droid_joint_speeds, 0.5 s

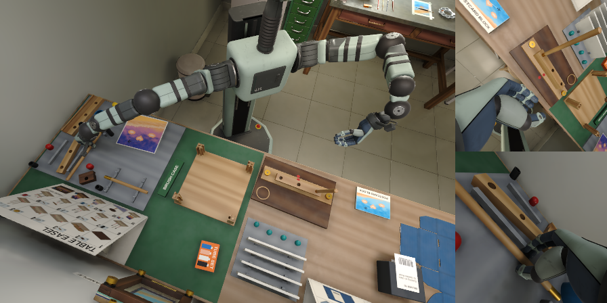R joints 129 66 -73 56 -7 -28 60, 50 -837 23, 0 0 -100, -64 -77 0, 23, tips 13 21 105, 20 57 105, 5 58 105, -9 34 56. L joints 129 50 64 94 55 -52 32, 474 139 244, -32 -91 -28, -39 -14 91, 20, tips 12 -23 105, 18 -55 105, 3 -55 105, -10 -56 102. Torso joints 649. Base. Camera 687 -414 962, -38 17 -91, 34 94 3

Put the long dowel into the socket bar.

[-0.02, 0.01, 0.03, 0.00, 0.01, 0.01, 0.00, 0.71, 0.000, 0.000, 0.000, 0.000, 0.000, 0.000, 0.000, 0.000, 0.000, 0.000, 0.000, 0.000, 0.00, 0.00, 0.00, 0.00, 0.00, 0.00, 0.00, 0.76, 0.000, 0.000, 0.000, 0.000, 0.000, 0.000, 0.000, 0.000, 0.000, 0.000, 0.000, 0.000, 0.000, 0.000, 0.000, 0.000]
